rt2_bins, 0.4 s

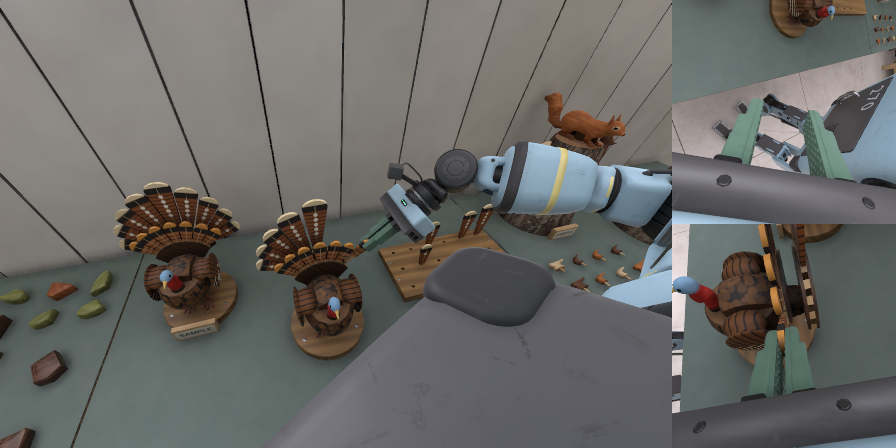R 386 -341 204, 30 68 -67, 91 -41 0, 5. L 328 257 410, 0 -70 -71, -72 -49 48, 37. Base. Head -40 42. Camera 146 -54 581, 57 -48 -66, -64 -77 0

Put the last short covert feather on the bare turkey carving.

0 129 130 127 128 128 128 255 128 128 128 128 128 128 168 128 128 128 128 128
